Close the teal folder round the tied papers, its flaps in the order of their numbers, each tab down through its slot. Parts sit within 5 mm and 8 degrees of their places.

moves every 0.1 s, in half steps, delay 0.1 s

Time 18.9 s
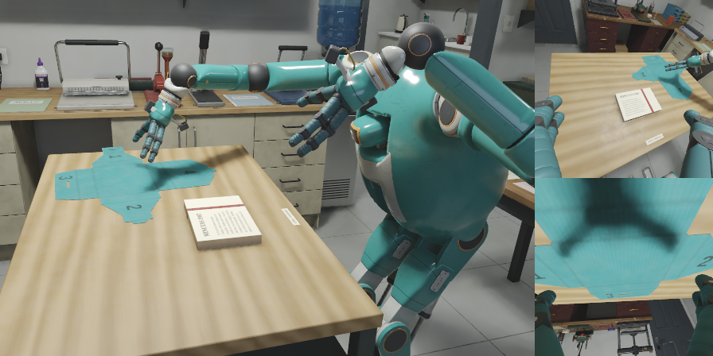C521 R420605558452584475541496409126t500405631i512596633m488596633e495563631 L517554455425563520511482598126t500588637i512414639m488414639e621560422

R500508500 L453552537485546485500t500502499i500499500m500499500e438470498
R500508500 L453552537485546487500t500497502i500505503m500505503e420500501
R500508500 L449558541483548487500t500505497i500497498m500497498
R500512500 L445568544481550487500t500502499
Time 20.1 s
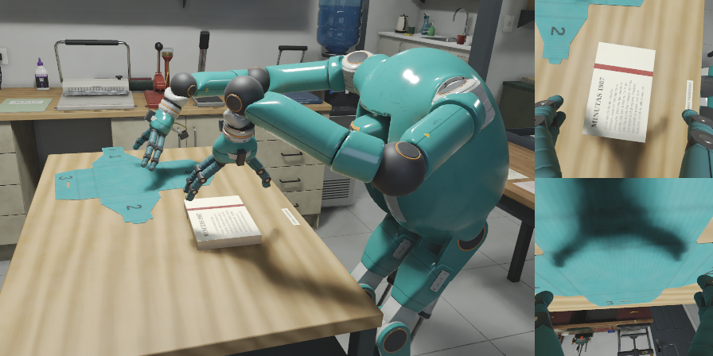C521 R419611559452584475541496409126t500403630i512597632m488597632e495566630 L483601485490595531595499532126t500586638i512415639m488415639e557567443

L494510504496506500500
hold
hold
R506520502 L495526508
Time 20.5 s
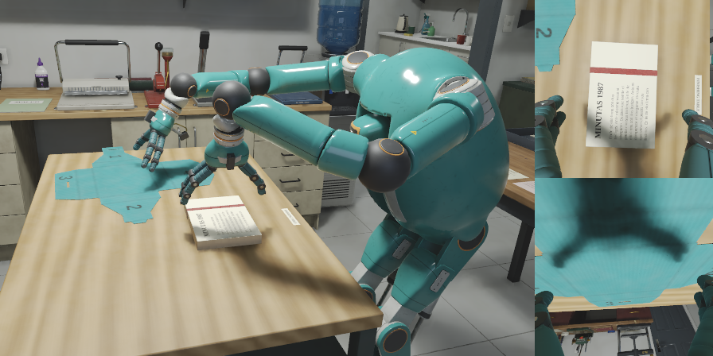C521 R420611558452584475541496409126t500403630i512597632m488597632e495566630 L483603486491595529596500530126t500586638i512415639m488415639e556567444

R510540505 L493552514
R512550505 L493564516
R510544503 L491556513
R508534501 L493544512
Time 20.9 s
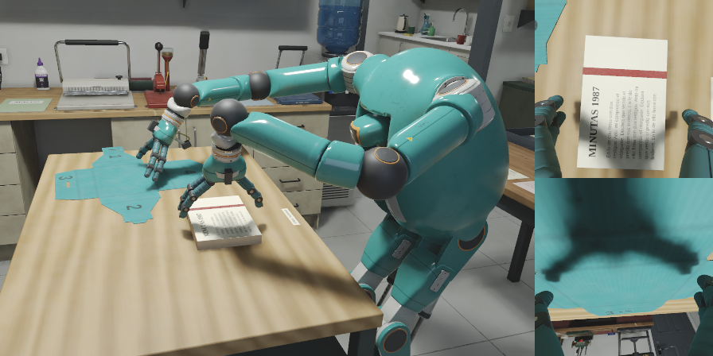C521 R422621559452584474541496409126t500403630i512597632m488597632e496571632 L481615488491595529595500530126t500586638i512415639m488415639e555573446

R502522500 L497530510
L500516504
R500504500
R500502500500500500500
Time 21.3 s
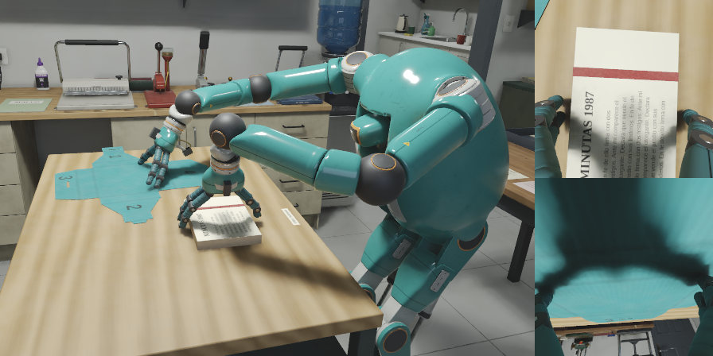C521 R422623559452584475541496409126t500403630i512597632m488597632e497572632 L481619490491595529595500530126t500586638i512415639m488415639e555575447

hold
Lt500498502i500503502m500503502
R500502500 Lt500490507i500510507m500510507
R500504500 Lt500489507i500510507m500510507
Lt500488505i500511505m500511505
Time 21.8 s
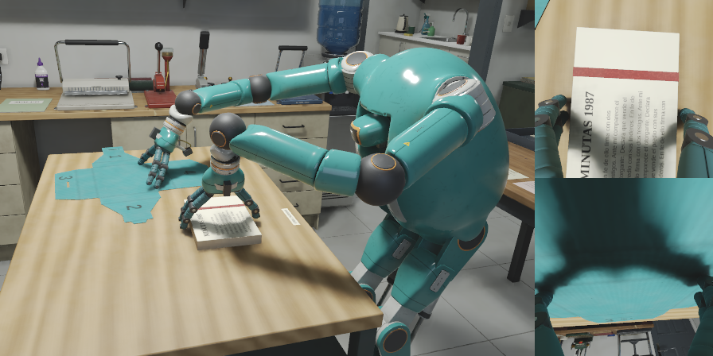C521 R422623559452584475542497409126t500402630i512597632m488597632e497572632 L481619490491595529595500530126t500581642i512419643m488419643e555575447

L498500502t500491502i500513503m500513503
Ri500501499 Lt500494502i500507502m500508503
Lt500483506i500513505m500514505
L500498500t500472508i500519506m500520506
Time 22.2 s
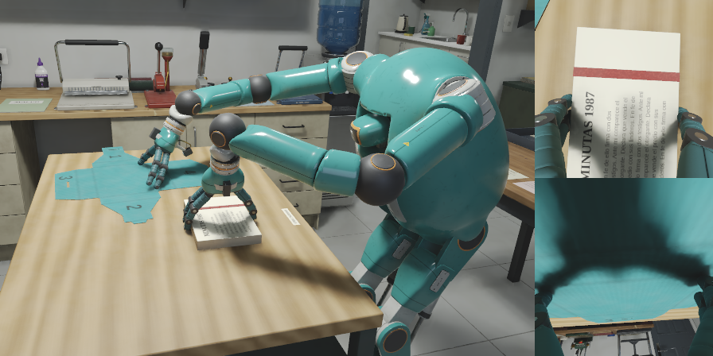C521 R422623559452584475542497409126t500402629i512596632m488597632e497572632 L480619490491595529595500530126t500577644i512427646m488426646e555575447

Ri500502499
Lt500467508i500525505m500525506
hold
R500506500
L500500502
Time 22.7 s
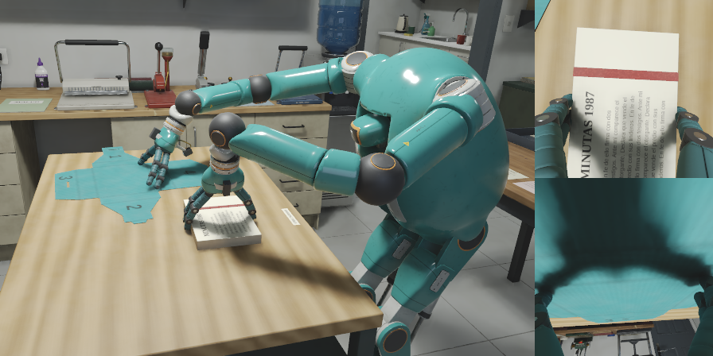C521 R422623559452584475542497409126t500402629i512598631m488597632e497572632 L481619490491595529595499530126t500576645i512427646m488427646e555575448

L500500502500500502500
Ri500499501
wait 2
R500506502500500500500i500498501 L500474500
R500508502 L500448500
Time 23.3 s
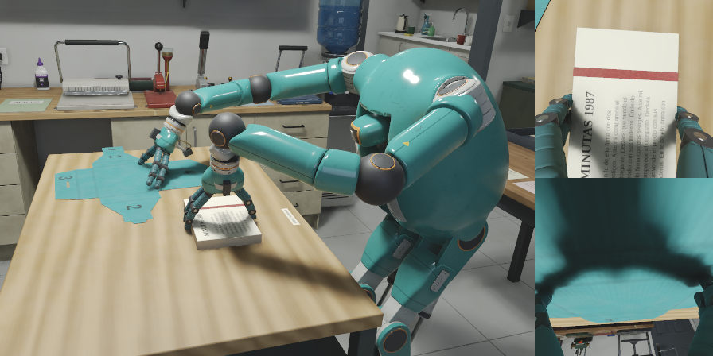C521 R422624559451584475542497409126t500402629i512598631m488597632e497572632 L481617490492595529595499530126t500576645i512427646m488427646e555574447

R500510502 L498430500
R502510502502500500500 L500434500
R508510499504492498500t500502502i500498501 L502458498
R518510495504480494500 L504484498
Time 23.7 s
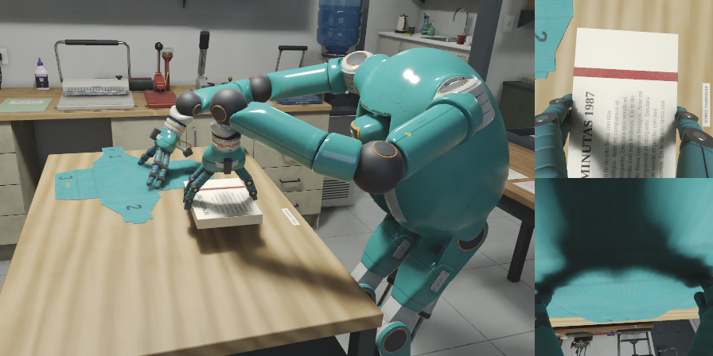C521 R423624559452584475543497410126t500402629i512598632m488597632e497572632 L481605490491595529595500530126t500576645i512427646m488427646e554568446

R533510492509468489500 L506496496
R545510487513456487500 L506496496
R547512485515450487500t500503502 L506498496
R545512487515450489500 L506498496
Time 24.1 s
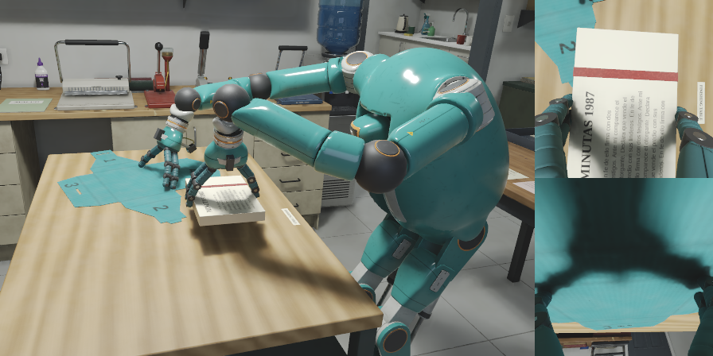C521 R431624556468589468567497425126t500402629i512597632m488597632e496570632 L482605489491595529595500530126t500576645i512427646m488427646e555568445

R545512487517450489500 L506496496
R545512485519450491500 L506496496
R543512485520450493500t500503502 L506498496
R541512487520448493500 L506498496
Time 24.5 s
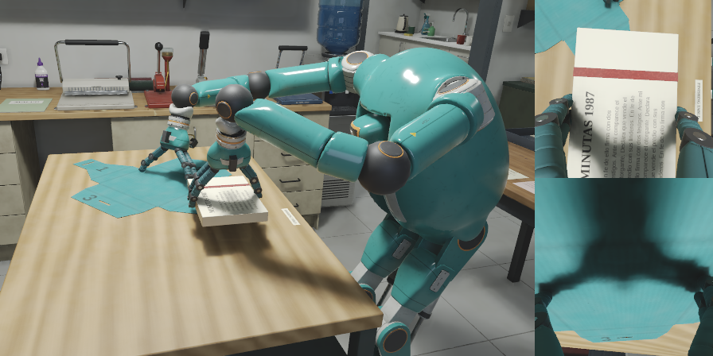C521 R440624553486595470588498453126t500402629i512597632m488597632e495568628 L484605489491595529595500530126t500576645i512427646m488427646e556568444

R539512487520448495500 L506496496
R539512487522448497500 L506496496
R537512488522450499500 L506498496
R537514488520450501500 L506498496
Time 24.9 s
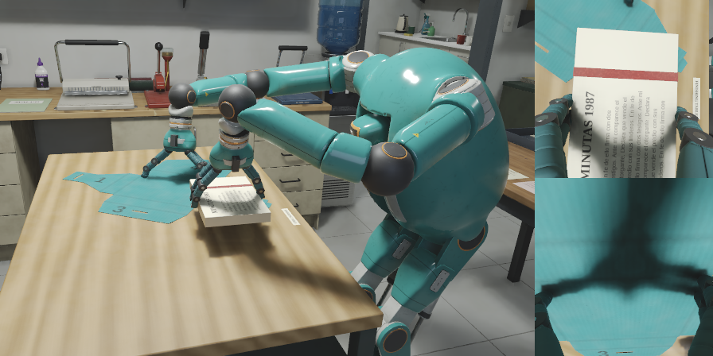C521 R448624550499598481599498487126t500402629i512597632m488597632e494566620 L485605488491595529595500530126t500576645i512427646m488427646e557568443

R535514488520450503500 L506496496
R533514490522448505500 L506496498
R531514492520448507500 L506498498
R529514492517448509500 L506498496
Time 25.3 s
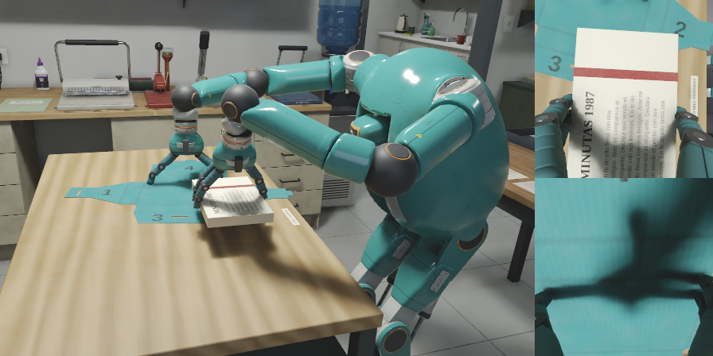C521 R455625548502600495598499522126t500402629i512597632m488597632e493564614 L487605487491595529595500530126t500576645i512427646m488427646e559568442

R529514492515448509500i500499500 L506496496
R526512494511450509500i500499500 L506496496
R524512496509450509500i500501500 L504496496
R522512495509448509500i500501500 L504496498
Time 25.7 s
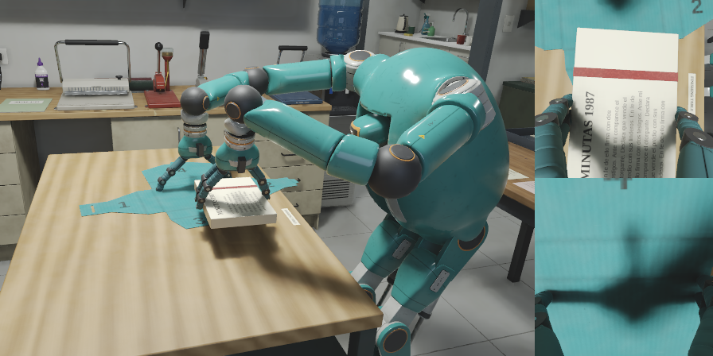C521 R461625546499600505584498554126t500402629i512597632m488597632e493562611 L488604486491595529595500530126t500576645i512427646m488427646e560568441

R522512495509448511500 L506498498
R520512495507448511500i500499500 L506498496
R518512497507448511500t500502502 L506498496
R516512497505448510500 L506496496
